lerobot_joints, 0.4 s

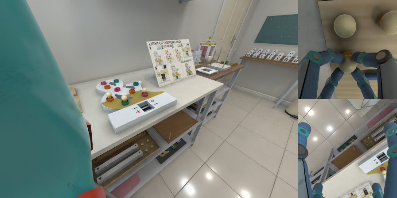R joints 99 16 -53 88 98 -109 5, 351 46 383, 0 0 -100, 0 100 0, 126, tips 0 -73 123, 72 0 123, 0 72 123, -72 0 123. L joints -51 39 61 69 -116 84 -35, -152 755 43, 0 1 -100, 77 63 1, 23, tips 0 19 121, 18 0 120, 0 -17 120, -18 0 120. Torso joints 527. Base. Head 52 34. Camera 131 68 319, 51 65 -56, 78 -62 0
{"right_j1.pos": 99.2, "right_j2.pos": 15.6, "right_j3.pos": -53.4, "right_j4.pos": 88.3, "right_j5.pos": 97.9, "right_j6.pos": -109.0, "right_j7.pos": 5.2, "right_grip.pos": 100, "right_thumb_x.pos": 0.0, "right_thumb_y.pos": -72.6, "right_thumb_z.pos": 123.2, "right_index_x.pos": 72.4, "right_index_y.pos": 0.0, "right_index_z.pos": 123.3, "right_middle_x.pos": 0.0, "right_middle_y.pos": 72.4, "right_middle_z.pos": 123.3, "right_ring_x.pos": -72.4, "right_ring_y.pos": 0.0, "right_ring_z.pos": 123.3, "left_j1.pos": -50.7, "left_j2.pos": 39.4, "left_j3.pos": 60.9, "left_j4.pos": 68.6, "left_j5.pos": -116.4, "left_j6.pos": 84.1, "left_j7.pos": -35.4, "left_grip.pos": 18, "left_thumb_x.pos": 0.0, "left_thumb_y.pos": 19.3, "left_thumb_z.pos": 121.0, "left_index_x.pos": 17.8, "left_index_y.pos": 0.0, "left_index_z.pos": 120.0, "left_middle_x.pos": 0.0, "left_middle_y.pos": -17.3, "left_middle_z.pos": 120.2, "left_ring_x.pos": -17.8, "left_ring_y.pos": 0.0, "left_ring_z.pos": 120.5, "t1.pos": 526.7, "forward.pos": 0.0, "left.pos": 0.0, "turn_left.pos": 0.0, "pan.pos": 51.6, "tilt.pos": 34.4}

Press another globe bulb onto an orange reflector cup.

{"right_j1.pos": 99.3, "right_j2.pos": 15.5, "right_j3.pos": -53.4, "right_j4.pos": 88.2, "right_j5.pos": 97.8, "right_j6.pos": -109.0, "right_j7.pos": 5.2, "right_grip.pos": 100, "right_thumb_x.pos": 0.0, "right_thumb_y.pos": -72.5, "right_thumb_z.pos": 123.2, "right_index_x.pos": 72.3, "right_index_y.pos": 0.0, "right_index_z.pos": 123.3, "right_middle_x.pos": 0.0, "right_middle_y.pos": 72.3, "right_middle_z.pos": 123.3, "right_ring_x.pos": -72.3, "right_ring_y.pos": 0.0, "right_ring_z.pos": 123.3, "left_j1.pos": -50.4, "left_j2.pos": 39.4, "left_j3.pos": 60.7, "left_j4.pos": 68.0, "left_j5.pos": -116.5, "left_j6.pos": 83.8, "left_j7.pos": -35.7, "left_grip.pos": 31, "left_thumb_x.pos": 0.0, "left_thumb_y.pos": 26.3, "left_thumb_z.pos": 123.7, "left_index_x.pos": 26.2, "left_index_y.pos": 0.0, "left_index_z.pos": 123.6, "left_middle_x.pos": 0.0, "left_middle_y.pos": -26.1, "left_middle_z.pos": 123.8, "left_ring_x.pos": -25.9, "left_ring_y.pos": 0.0, "left_ring_z.pos": 123.8, "t1.pos": 526.6, "forward.pos": 0.0, "left.pos": 0.0, "turn_left.pos": 0.0, "pan.pos": 51.4, "tilt.pos": 34.2}
